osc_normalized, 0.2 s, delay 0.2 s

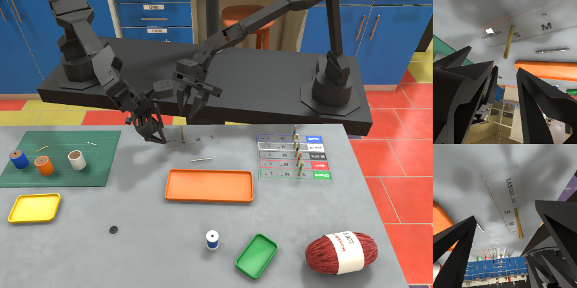R 409 -41 62, -17 45 -88, -92 -39 -2, 66. L 354 17 95, 63 -27 -72, 36 93 -3, 27. Camera 1058 223 715, -69 -11 -72, -16 99 0

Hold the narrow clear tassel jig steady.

[0.000, 0.000, -0.014, -0.002, 0.005, 0.002, -1.00, 0.010, -0.012, 0.014, -0.020, -0.025, 0.002, 0.18]
